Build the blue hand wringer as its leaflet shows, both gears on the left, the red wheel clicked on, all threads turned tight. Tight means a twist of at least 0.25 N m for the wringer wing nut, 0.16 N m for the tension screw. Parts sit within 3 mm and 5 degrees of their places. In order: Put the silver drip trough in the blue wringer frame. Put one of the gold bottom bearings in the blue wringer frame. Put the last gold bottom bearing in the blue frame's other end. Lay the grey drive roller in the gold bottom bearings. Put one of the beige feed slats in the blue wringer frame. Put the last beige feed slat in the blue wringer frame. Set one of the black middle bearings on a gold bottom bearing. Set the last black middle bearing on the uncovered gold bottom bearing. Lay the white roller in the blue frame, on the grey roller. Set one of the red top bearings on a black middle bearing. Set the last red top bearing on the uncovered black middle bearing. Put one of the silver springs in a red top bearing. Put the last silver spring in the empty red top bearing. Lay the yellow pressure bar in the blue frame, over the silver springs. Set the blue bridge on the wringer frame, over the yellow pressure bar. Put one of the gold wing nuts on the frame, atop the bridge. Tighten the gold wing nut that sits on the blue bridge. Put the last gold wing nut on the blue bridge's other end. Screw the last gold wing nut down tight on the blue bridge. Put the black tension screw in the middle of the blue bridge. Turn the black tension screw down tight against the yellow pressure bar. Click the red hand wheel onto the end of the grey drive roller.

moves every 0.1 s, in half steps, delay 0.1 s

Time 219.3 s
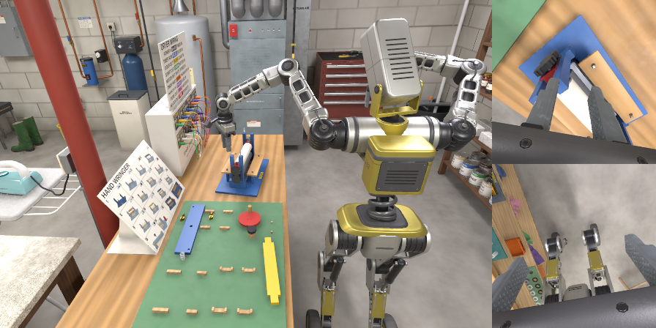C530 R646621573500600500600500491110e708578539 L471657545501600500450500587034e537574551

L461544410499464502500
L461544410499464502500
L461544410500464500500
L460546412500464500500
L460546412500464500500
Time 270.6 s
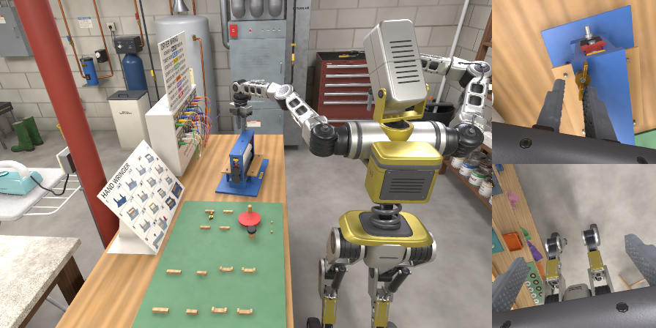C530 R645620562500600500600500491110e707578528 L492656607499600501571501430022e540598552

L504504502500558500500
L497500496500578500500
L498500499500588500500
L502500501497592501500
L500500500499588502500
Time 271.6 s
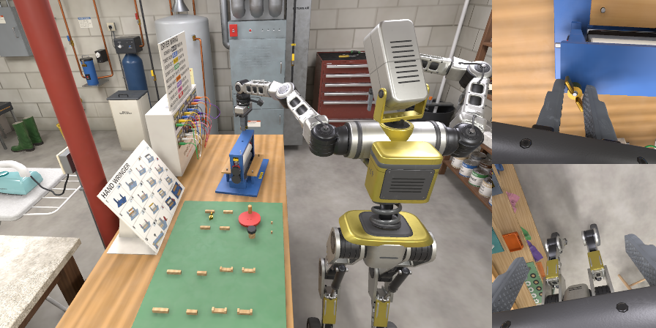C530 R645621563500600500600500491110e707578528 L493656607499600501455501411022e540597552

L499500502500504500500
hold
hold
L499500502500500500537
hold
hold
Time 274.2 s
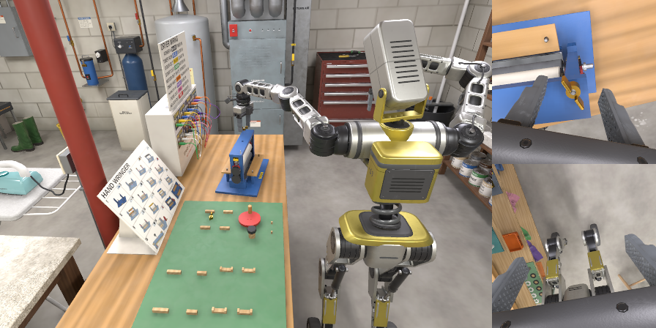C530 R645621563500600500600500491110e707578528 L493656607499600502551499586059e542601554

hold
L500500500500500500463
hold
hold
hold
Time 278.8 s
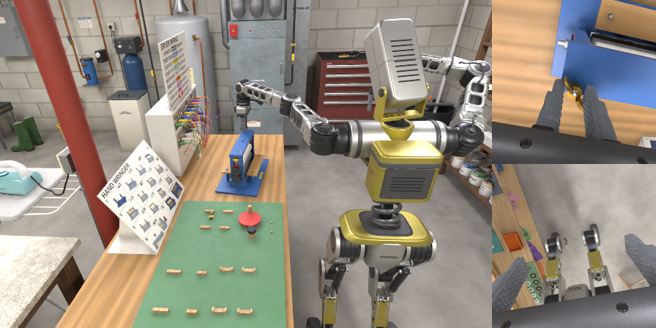C530 R645621563500600500600500491110e707577528 L493656607499600501470501405022e543609555

L499500502500530500500
L499500502500520500500
L499500502500518500500
L497500501502516501500e497522501
Re500502500 L497498501502516501500e489540499
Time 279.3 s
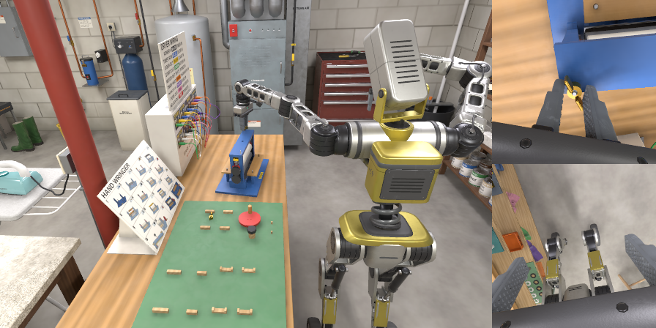C530 R645620563500600500600500491110e707578528 L492656607500600501446501416022e542610555

Re500498500 L496498503502514501500e477548492
L498500504500516500500e465550484
L504502502500522500500e459548483
L504502502500528500500e457538480
L504504502500528500500e460524481
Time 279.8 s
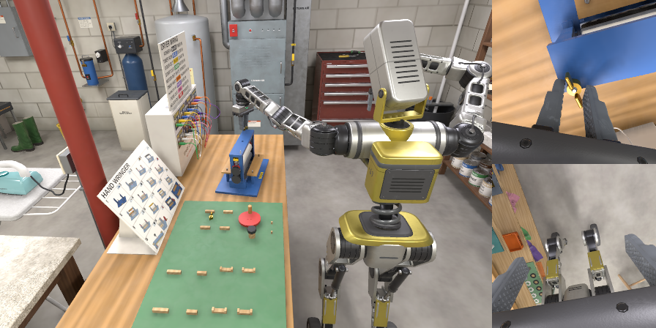C530 R645620563500600500600500491110e707578528 L492656607499600501432500426022e536622552

L504504502
hold
L503500504501500498500
hold
hold
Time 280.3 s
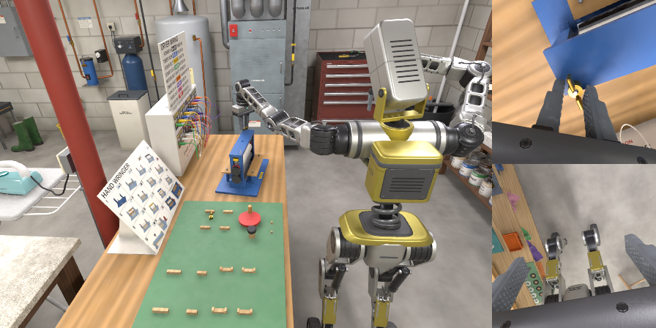C530 R645621562500600500600500491110e707577528 L492656607499600501425500433022e531624550

L502500501500500500500
L502500501500500500537
hold
hold
hold
L498500499501478498500
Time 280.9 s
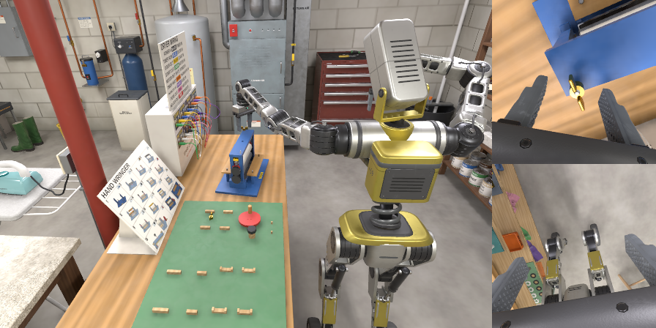C530 R645621563500600500600500491110e707577528 L493656607499600501425500434059e531625550

L498500499501436498500e517494507
L498500499501406498500e530484516
L500498500500396500500e537478515
L500500500500394500500
L500500500500394500500
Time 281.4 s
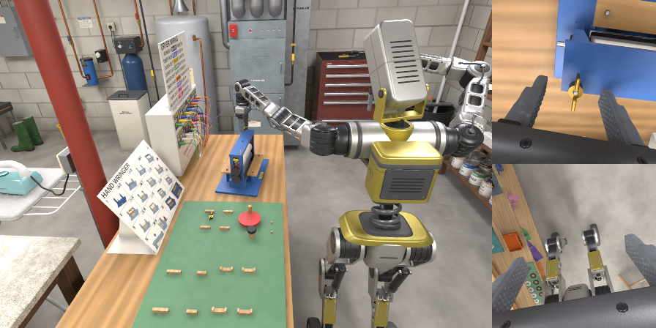C530 R645621563500600500600500491110e707578528 L492656607500600501476501403059e536622552

L498500499500396500500
L500500500501396498500
L502500501503394499500
L500500500500394500500
L500500500500396500500
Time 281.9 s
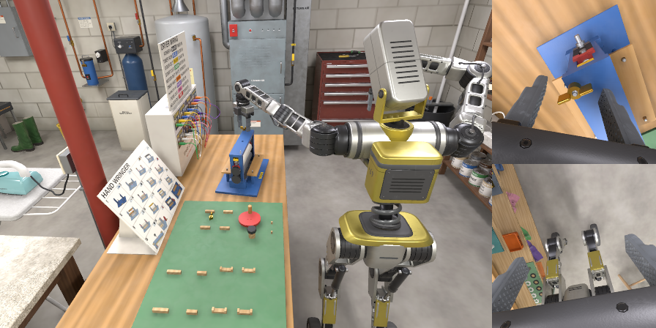C530 R645621563500600500600500491110e707578528 L492656607500600501568501426059e538620553

L498500499501396498500
L500500500503394499500
L500500500503394499500
L502500501500396500500
L500500500501396498500
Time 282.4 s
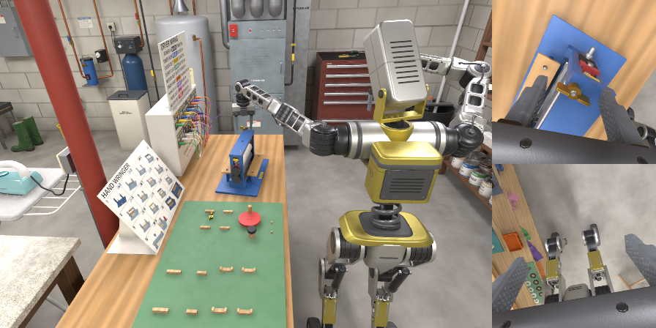C530 R645621563500600500600500491110e707578528 L492657607499600502599500515059e540618554

L498500499501418498500
L500500500500460500500
hold
L500500500500498500500
L498500499500500500463
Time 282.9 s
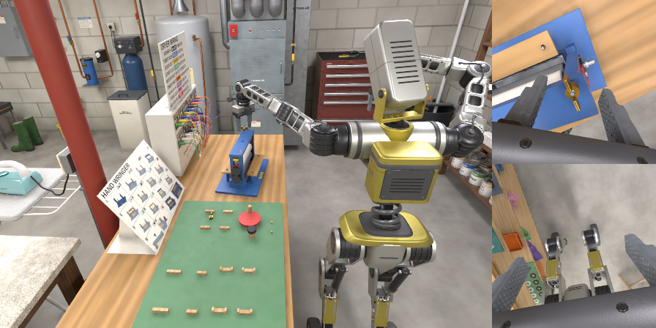C530 R645621563500600500600500491110e707578528 L493657607499600501575500566059e540617554

hold
L500500500
hold
L500500500500514500500
L500500500500538500500
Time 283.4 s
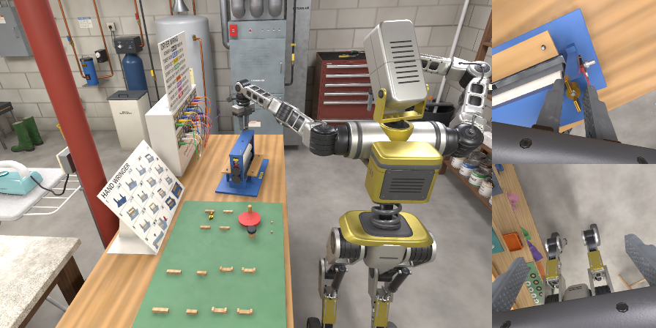C530 R645621563500600500600500491110e707578528 L492657607499600501576500565022e540617554

L500500500500556500500
L501500503499564502500
L501500503499564502497
L501500503500564500500
L502500501500564500500
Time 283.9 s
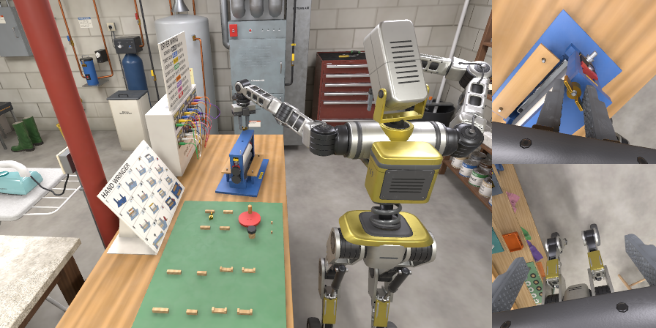C530 R645621563500600500600500491110e707578528 L492656607499600501598501518020e540617554

L502500501500564500500
L502500501500564500500
L502500501500564500500
L502500501499562502503e494510499
L502500501499562502500
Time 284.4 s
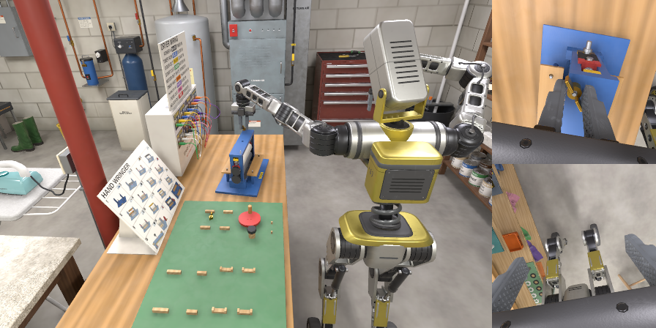C530 R645621563500600500600500491110e707578528 L492656607499600501594501465020e540618554

L500500500500564500500
L500500500500564500500
L500500500497562501500
L500500500497562501500
L500500500500564500497
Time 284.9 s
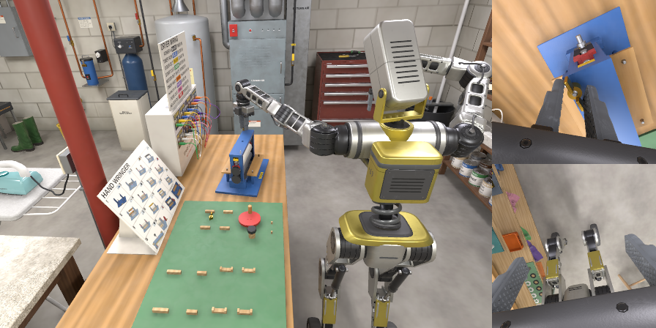C530 R645621563500600500600500491110e707578528 L492656607499600501559501419023e538619553

L500500500500564500500
L500500500499562502500
L500500500500562500500
L497500501500564500500
L497500501499564502500
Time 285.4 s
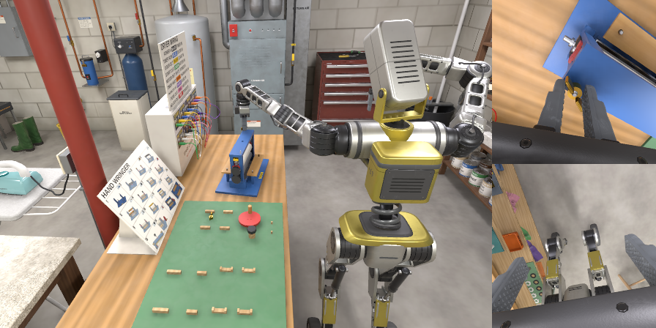C530 R645621563500600500600500491110e707578528 L493656607499600501504501400020e538620553

L497500501499564502500
L499500502500564500500
L499500502500560500500
L499500502501550503500
L499500502502534501500
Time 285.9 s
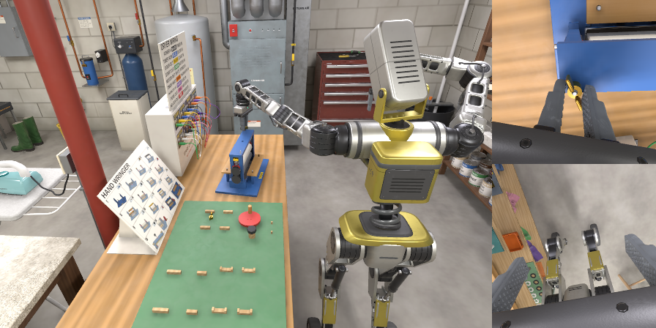C530 R645621563500600500600500491110e707578528 L492656607500600501448500415020e537620553

L501500503500516500500
hold
hold
L501500503502500501539
hold
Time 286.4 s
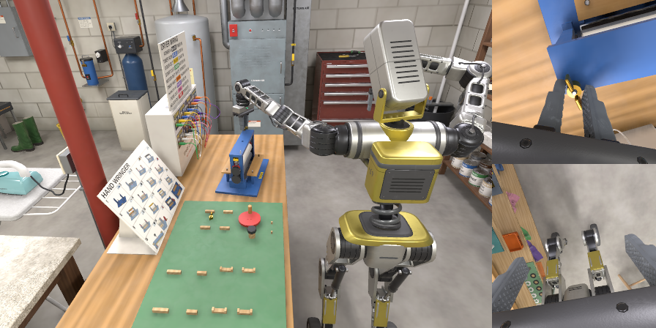C530 R645621563500600500600500491110e707578528 L492656607499600501435500424020e537621553

L502500501500498500500
hold
L500500500500492500500
L500500500500456500500
L500500500501418498500
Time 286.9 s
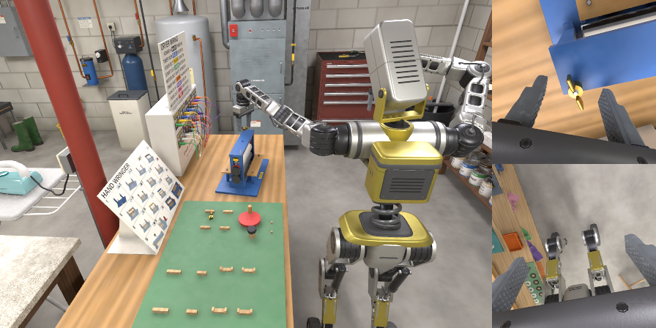C530 R645621563500600500600500491110e707578528 L492656607499600501437500423059e537621553

L500500500501398498500e498498499
L500500500501396498500
L498500499501396498500
L499500502503394499500
L500500500502394501500
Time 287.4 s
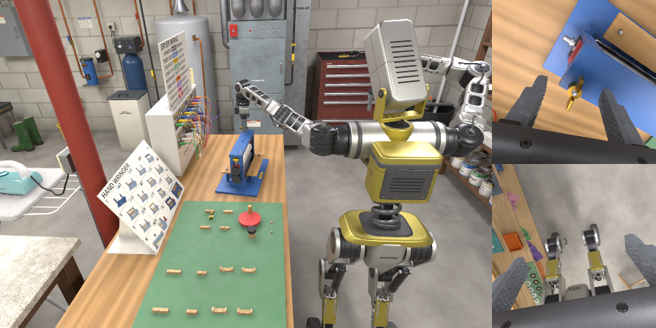C530 R645621563500600500600500491110e707578528 L492656607500600501519501402059e538620553

L500500500500394500500
L500500500501394498500
L500500500501396498500
L502500501501396498500
L502500501501394498500
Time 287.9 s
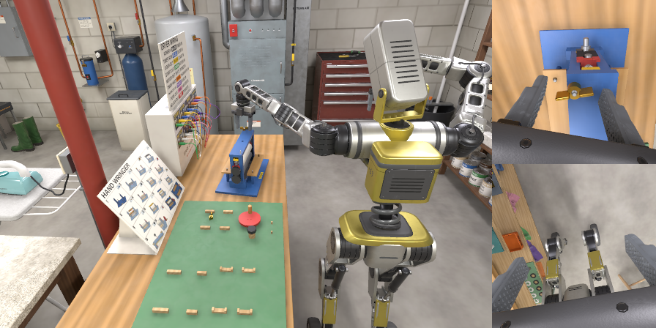C530 R645621563500600500600500491110e707578528 L492656607499600501596501471059e539618554

L500500500500394500500
L500500500502396501500
L500500500503396499500
L500500500501402498500e496502498
L500498500500438500500
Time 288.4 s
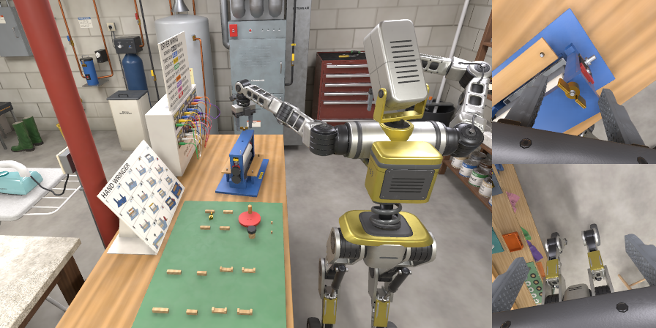C530 R645621563500600500600500491110e707578528 L493657607499600501583500555059e541617554

L498500499500478500500
L500500500500496500500
L500500500500500500463
hold
hold
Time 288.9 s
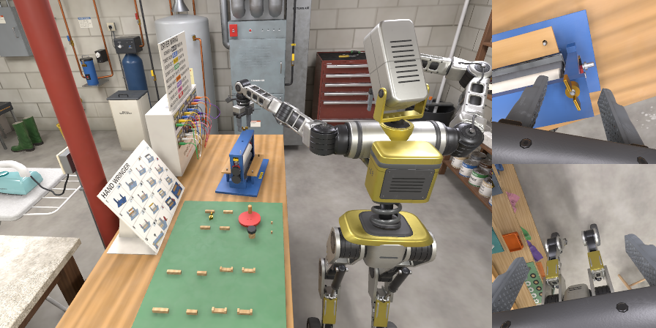C530 R645621563500600500600500491110e707577528 L493656607499600501565500576044e540617554

hold
L500500500500504500500
L500500500500526500500
L500500500500550500500
L499500502500562500500
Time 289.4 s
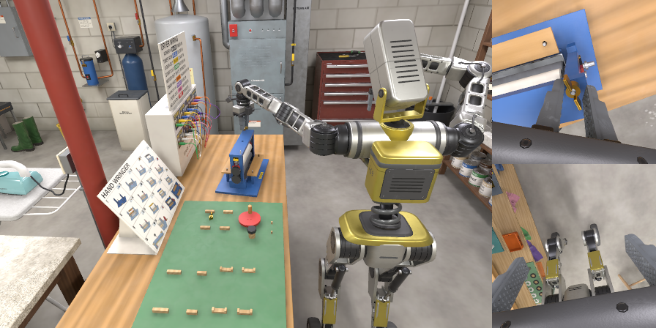C530 R645621563500600500600500491110e707577528 L493656607499600501571500571023e540617554

L499500502499564502500
L499500502499564502500
L501500503500564500500
L501500503500564500500
L502500501500564500500
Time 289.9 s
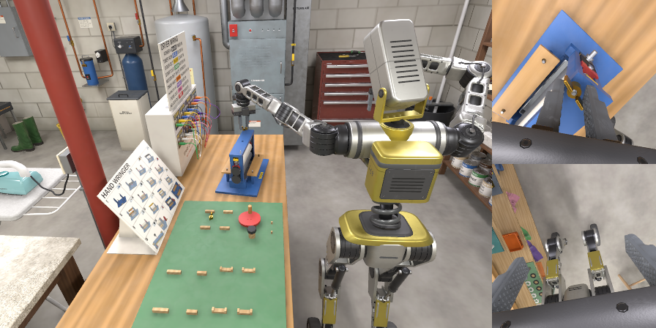C530 R645621563500600500600500491110e707577528 L492656607499600501598501521022e539618554

L502502501500564500500
L502502501500564500497
L502500501500564500500
L502500501499562502500
L502500501499562502500
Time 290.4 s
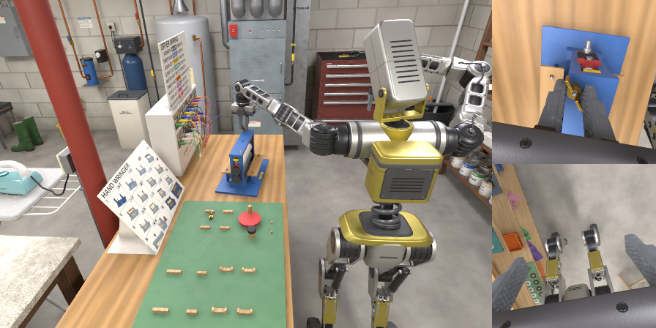C530 R645621563500600500600500491110e707577528 L492656607499600501592501462020e539618554

L502500501500564500500
L500500500500564500500
L500500500500564500503
L500500500499562502500
L500500500497562501500
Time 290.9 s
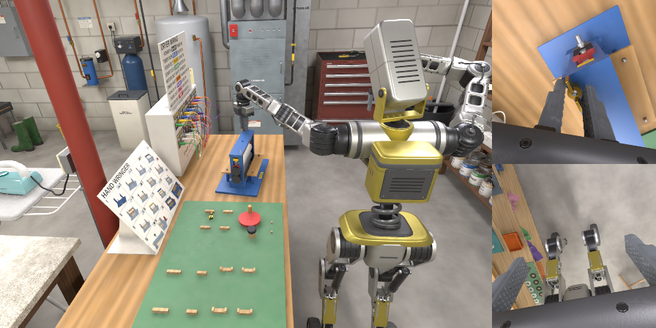C530 R645621563500600500600500491110e707577528 L493656607499600502555502417023e539619554

L500500500497564501497e491506495
L500500500500564500500
L498500499500562500500
L497500501500562500500
L497500501499564502500
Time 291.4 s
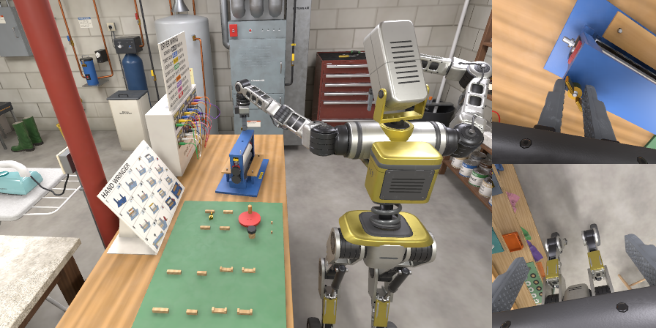C530 R645621563500600500600500491110e707578528 L493656607500600501500501400020e538620553

L497500501499564502500
L499500502500556500500
L499500502502544501500
L499500502502524501500
hold
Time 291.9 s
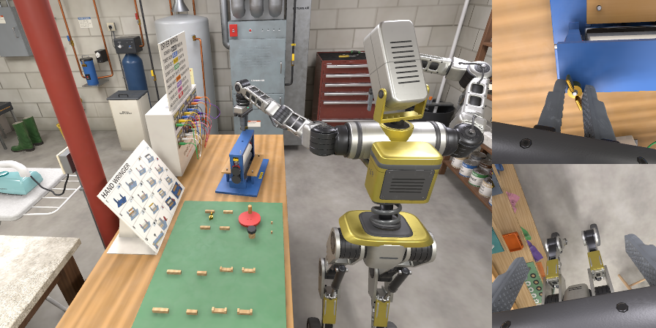C530 R645620562500600500600500491110e707578528 L492656607500600501450501414020e537621553

hold
L499500502500500500539
hold
hold
hold
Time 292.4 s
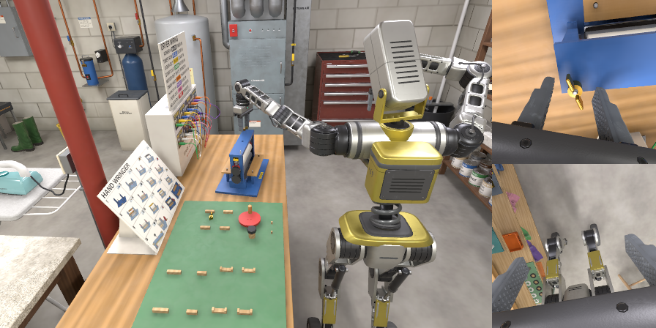C530 R645621563500600500600500491110e707578528 L492656607500600501446501416058e537621553

L502500501500492500500
L502500501500456500500
L500500500500418500500
L500500500501398498500
L500500500503394499500
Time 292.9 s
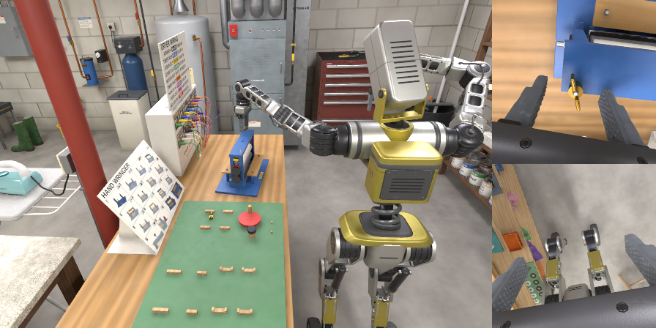C530 R645621563500600500600500491110e707578528 L492656607499600501475500403059e537620553

L500500500503394499500
L500500500501396498500
L500500500501396498500
L500500500500394500500
L500500500500394500500e500498500
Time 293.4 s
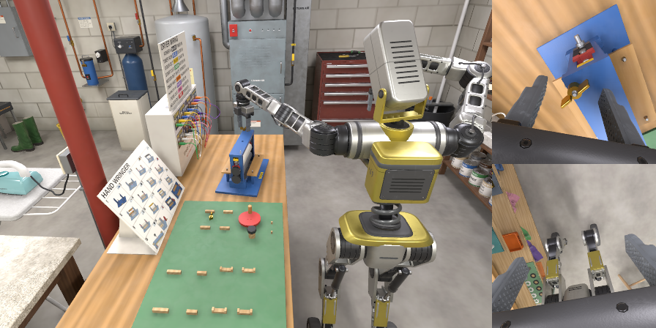C530 R645621563500600500600500491110e707578528 L492657607499600501567501425059e539619554

L500500500501396498500
L498500499501396498500
L500500500503394499500
L502500501501394498500
L502500501501394498500
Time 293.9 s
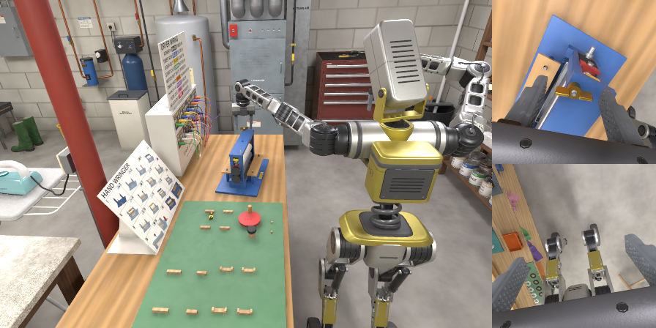C530 R645621563500600500600500491110e707577528 L492656607499600501599500514059e540618554

L498498499500394500500
L500500500500402500500
L500500500500440500500
L500500500500478500500
L500500500
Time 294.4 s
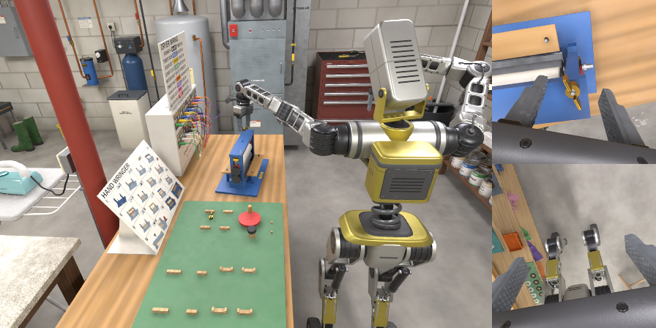C530 R645621563500600500600500491110e707577528 L492656607499600501554500584059e540616554

L500500500500500500463
hold
hold
hold
L500500500500506500500
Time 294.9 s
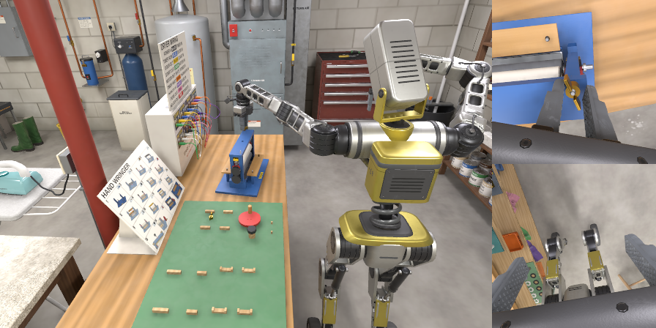C530 R645621563500600500600500491110e707577528 L492656607499600501553500585022e540616554

L500500500500526500500
L500500500500550500500
L499500502500562500500e496510495
L499500502500564500500
L501500503499564502500
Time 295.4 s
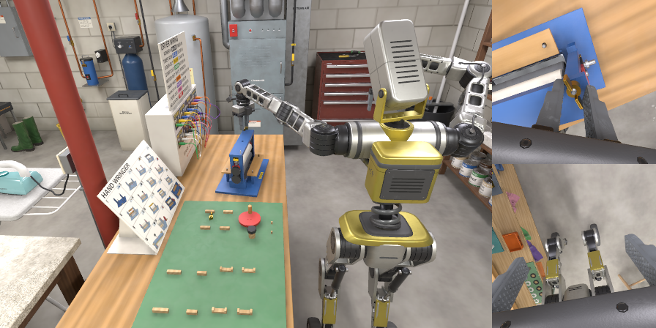C530 R645621562500600500600500491110e707578528 L492656607499600501580500560022e539617554

L501500503502564501500
L501500503502564501500
L501500503500564500500
L501500503500564500500
L502500501500564500500
